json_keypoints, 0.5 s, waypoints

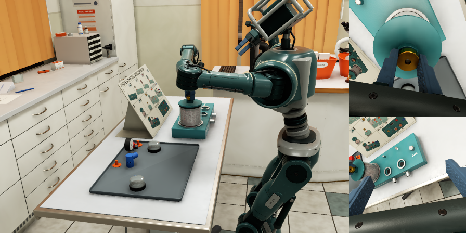R 287 -315 333, 67 32 -67, 4 -92 -39, 110. L 428 80 186, -1 0 -100, -82 57 1, 29. Base. Camera -91 1487 659, 37 -86 -35, -92 -38 -4
{"right": {"points": [206.8, -352.9, 413.7, 284.2, -255.2, 358.2, 289.4, -374.7, 307.3]}, "left": {"points": [429.1, 79.5, 305.9, 408.2, 93.8, 186.0, 448.3, 65.7, 185.7]}, "base": [0.0, 0.0, 0.000]}

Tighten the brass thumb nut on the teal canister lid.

{"right": {"points": [206.6, -353.1, 413.7, 284.0, -255.3, 358.2, 289.2, -374.9, 307.3]}, "left": {"points": [429.6, 78.1, 305.8, 403.2, 96.8, 186.3, 452.5, 60.9, 185.4]}}
